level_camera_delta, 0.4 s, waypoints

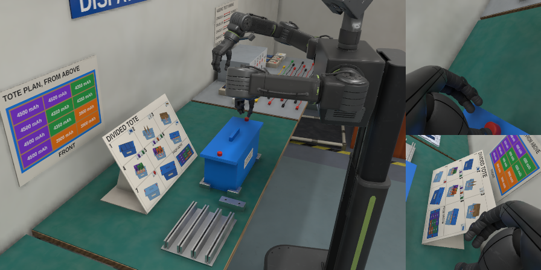R 87 476 1479, 0 100 0, -80 0 -59, 27, tips 13 20 105, 20 59 105, 6 59 105, -8 33 55, -18 33 50. L 186 647 1422, 0 100 0, 59 0 -80, 27, tips 13 -19 105, 20 -59 105, 6 -59 106, -8 -34 55, -18 -33 50. Base. Camera 839, 1 47 88, 100 -2 0

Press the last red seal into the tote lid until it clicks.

R500500500500500500499t500500500m500500500r500500500l500500500 L493511507500500500499t500501500i500500500m500500500r500500500l500500500 B500500500
